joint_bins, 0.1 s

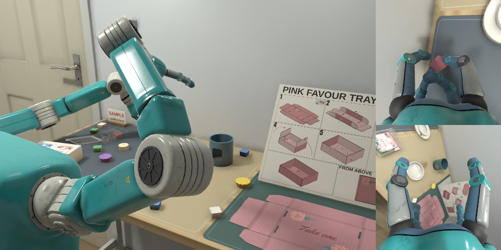R joints 41 121 36 119 -59 87 -68, 338 -306 310, 73 14 -67, 42 -86 28, 126, tips 0 -73 123, 72 0 123, 0 72 123, -72 0 123. L joints 93 29 -45 67 -116 78 -74, 686 39 53, 49 -33 -81, -58 -82 -1, 24, tips 0 19 123, 28 0 123, 0 -18 124, 17 0 79. Torso joints 201. Base. Camera -323 -848 540, 76 54 -35, 57 -82 -2

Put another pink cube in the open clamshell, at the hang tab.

128 128 128 129 128 128 128 255 128 128 128 128 128 128 128 128 128 128 128 128 122 137 130 148 125 137 146 18 128 128 128 128 128 128 128 128 128 128 128 128 129 128 128 128
